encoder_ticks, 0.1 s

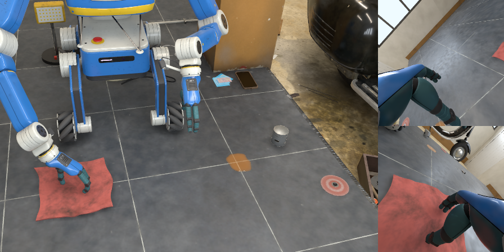R joints 28 34 -57 56 96 -32 -69, 516 -186 27, -1 0 -100, 48 88 0, 70, tips 15 4 125, 21 89 126, 4 89 125. L joints 2 30 -22 119 10 -74 33, 483 200 238, 0 0 -100, -100 0 0, 96, tips 15 12 123, 21 -106 124, 4 -106 125. Torso joints 75. Base. Camera 1494 -73 1070, -74 20 -64, 22 97 5
2363,2437,1403,2688,3144,1688,1268,70,15,4,125,21,89,126,4,89,125,2066,2392,1798,3397,2157,1201,2428,96,15,12,123,21,-106,124,4,-106,125,75,0,0,2048

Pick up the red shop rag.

2363,2423,1416,2663,3163,1671,1213,70,15,3,124,21,89,126,4,90,125,2066,2392,1799,3396,2157,1201,2428,96,15,12,123,21,-106,124,4,-106,125,75,0,0,2048
